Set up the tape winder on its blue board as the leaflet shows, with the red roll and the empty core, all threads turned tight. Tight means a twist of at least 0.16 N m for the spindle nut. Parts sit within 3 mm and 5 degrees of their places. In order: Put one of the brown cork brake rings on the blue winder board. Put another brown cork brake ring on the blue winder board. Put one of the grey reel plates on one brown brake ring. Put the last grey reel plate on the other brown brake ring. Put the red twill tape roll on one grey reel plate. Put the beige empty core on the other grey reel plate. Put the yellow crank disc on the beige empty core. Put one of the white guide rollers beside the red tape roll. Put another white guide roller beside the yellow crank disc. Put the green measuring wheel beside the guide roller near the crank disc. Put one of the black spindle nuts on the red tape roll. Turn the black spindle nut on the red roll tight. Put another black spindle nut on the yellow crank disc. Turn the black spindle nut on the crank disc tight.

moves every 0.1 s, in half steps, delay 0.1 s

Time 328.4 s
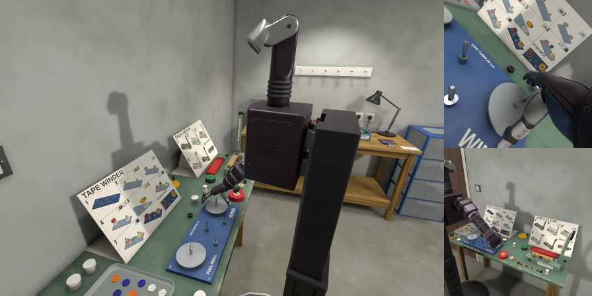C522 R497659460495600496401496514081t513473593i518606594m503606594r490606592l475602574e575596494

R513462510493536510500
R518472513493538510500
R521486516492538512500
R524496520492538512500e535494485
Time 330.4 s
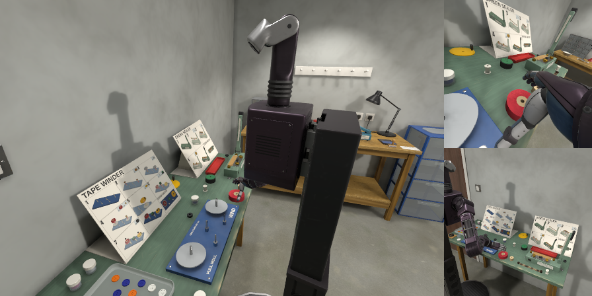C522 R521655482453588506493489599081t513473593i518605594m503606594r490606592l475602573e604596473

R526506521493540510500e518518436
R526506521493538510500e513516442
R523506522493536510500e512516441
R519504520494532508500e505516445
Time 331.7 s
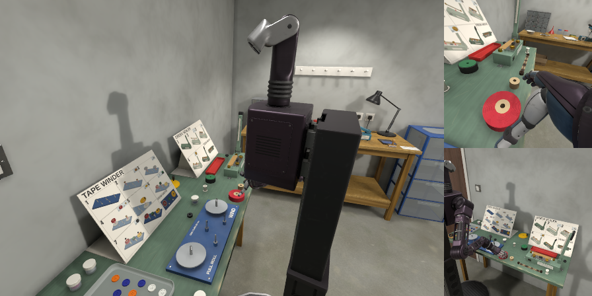C522 R530658490448583521538500593081t513473593i518605594m503605595r490606592l475601574e607603451

R473536510i500494504m500494504r500494504l500496504
R474534508t500502501l500497503
R479528508t500502501
R485520504t500503502
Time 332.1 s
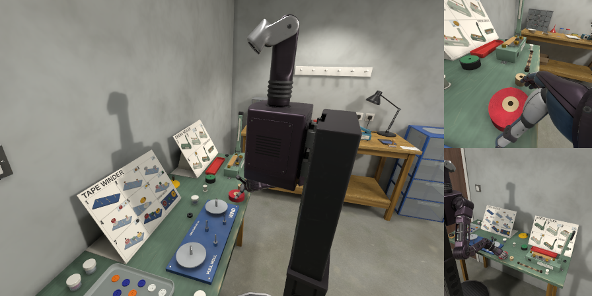C522 R524665492448583521537500593081t513479597i518597600m503598601r490598598l476595580e601608451

R490514502t500503502i500499500m500499500
R493508501t500504501i500497501m500498500
Rt500500499i500500499m500499500
Rt500501500i500501500
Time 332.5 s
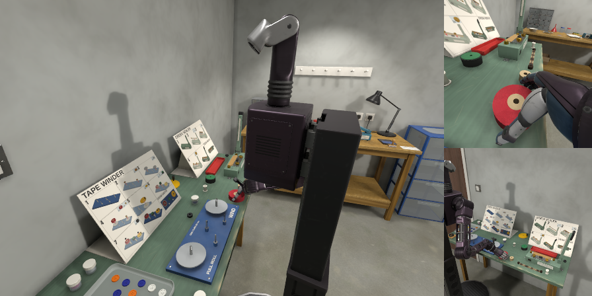C522 R523667493448583521537500593081t513482599i518595601m503596601r490597598l476595581e599610450

Rt500499500m500501500
Ri500501500
Rt500503502i500494503m500496503r500494503l500491506
Rt500505503
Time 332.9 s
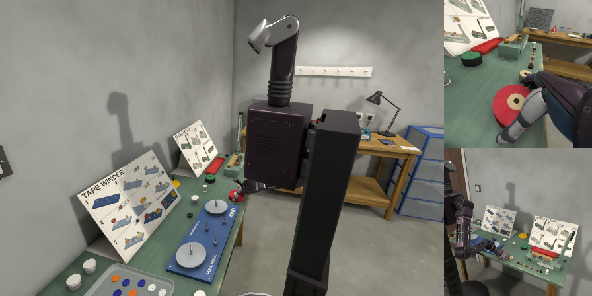C522 R523668493448583521537500593081t513482599i518596600m503597601r490597599l476594581e599610450

Ri500494503m500495503r500495503
Rt500504502i500496502m500494502r500495501
Rt500506502i500497502m500494501r500495501
Rt500505502i500497502m500495501r500495501
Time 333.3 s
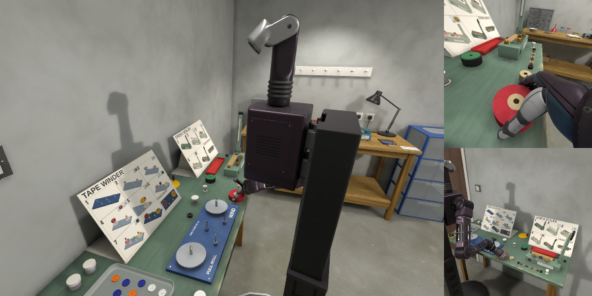C522 R523667493448583521537500593081t513488602i518589604m503590605r490590601l476586587e599610450

Rt500499500i500497501m500495500r499493501l500504498
Ri500501500m500495500
Rt500501500i500501500m500499500
Rt500512503i500496501m500499500r499497500l500499500
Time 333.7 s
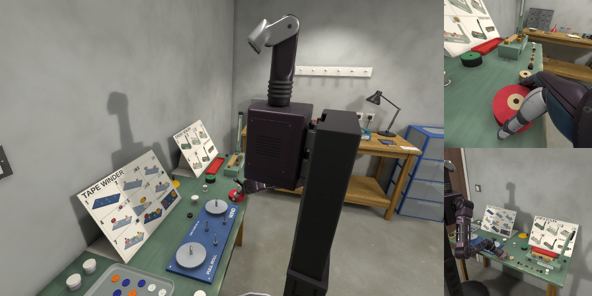C522 R523667493448583521537500593081t513487602i518589604m503585605r490586602l476589585e599610451

R497502497500500500500t500521505i499491503m500497501
Rt500526505i499489503m500494501
R498496499500498500500t499524504m500492500r500499500l500502499
R499484502500496500500t498523503i500486503m501489500r500497501e509490515
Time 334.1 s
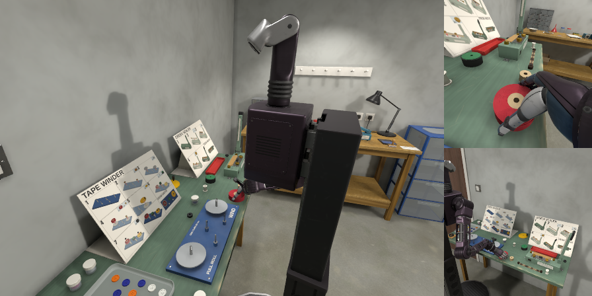C522 R523667492448583521537500593081t514492604i518589604m503587605r489584602l476588585e599610450

R497464501500494500500t498521503i500485504r501496501e516482523
R496442498502490501500e523474526
R490426484502482501500e527470528
R483414466501472498500t501523504i499488503r500498500e528466530
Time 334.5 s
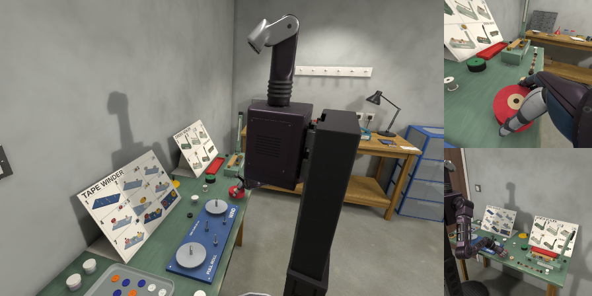C522 R523659492447583518532500595081t512491604i518587605m503585605r490583602l476590584e602606454

R470422440501466498500e521480507
R459444417500464500500i499489502m500492500r500499500e507500479
R453470401500464500500e494516466
R447486394500466500500e484524468
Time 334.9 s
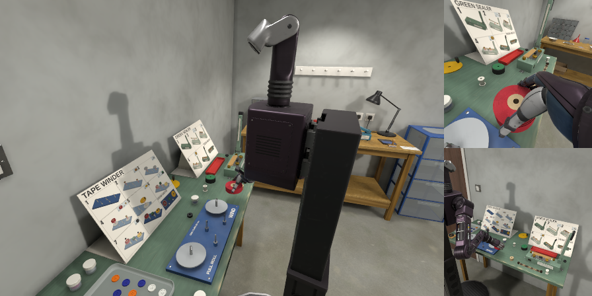C522 R517646479445583506510499599081t512490603i518587605m503585605r490583602l476590584e606603455

R447496394499466502500e478526472
R447500396499466502500e473526472
R447502394500466500500e470528471
R448502393500466500500e465528471
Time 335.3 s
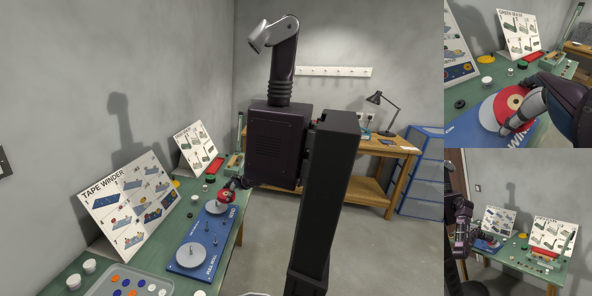C522 R506645458445583493487499599081t512490603i518586605m503585605r490583602l476590584e602608449

R448500393498466499500e463528470
R448500393498466499500e459528470
R447500394498466499500e455528468
R447500394499466502500t502524504i498490502r501498500e452528469
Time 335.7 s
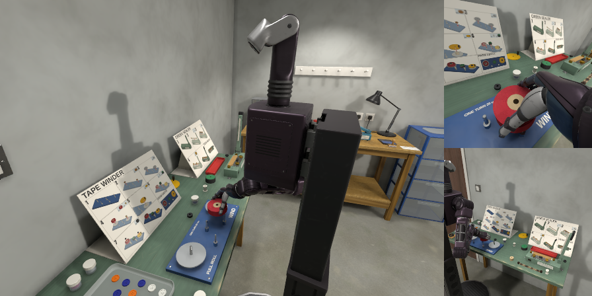C522 R497645437448583481465499594081t512490603i518586605m503585605r490583602l476590584e594614442

R447500394499466502500e448526469
R447500394500468500500e439526479
R448500393498468499500e432524480
R446502392498466499500e432522475
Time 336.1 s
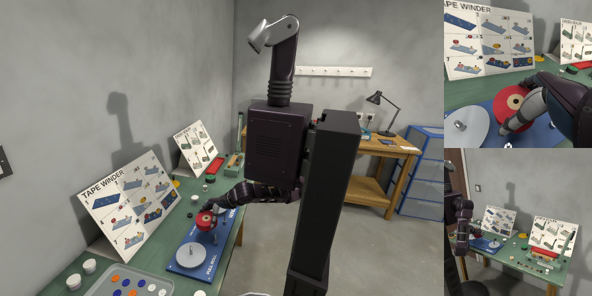C522 R487645415453583470445499584081t513491604i518587605m503585605r490583602l476590584e584619436

R449502400498468499500e436516471
R456500414498472499500e444512474
R467504432498478499500e456508482
R479512455500486500500
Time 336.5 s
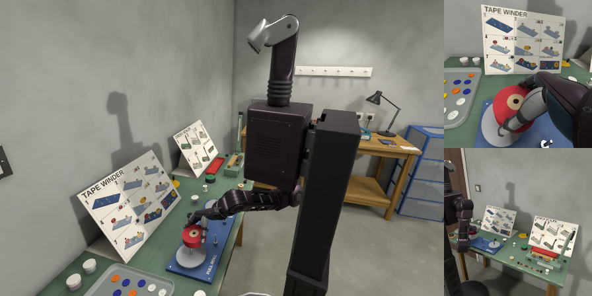C522 R477645396461583461429499571081t513491604i518587605m503585605r490583602l476590584e571623430

R488514474500492500500
Rt499524504r500498500
hold
hold
